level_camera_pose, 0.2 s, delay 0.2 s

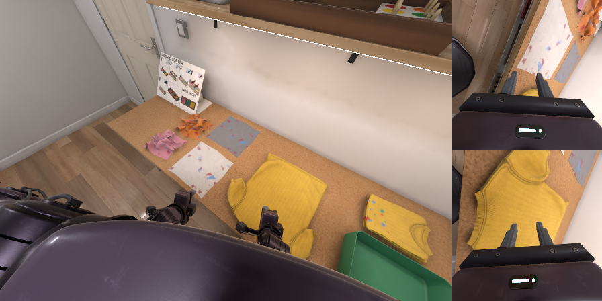R 151 618 143, 15 78 60, 15 -62 77, 40. L -138 620 207, 15 78 61, 15 -63 76, 40. Base. Camera 712, 0 81 59, 100 0 0
R538654286515578560515438577040 L465655302515578561515437576040 B500500500

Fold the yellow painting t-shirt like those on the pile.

R545652304515580558509440580040 L469652317515580558510441580040
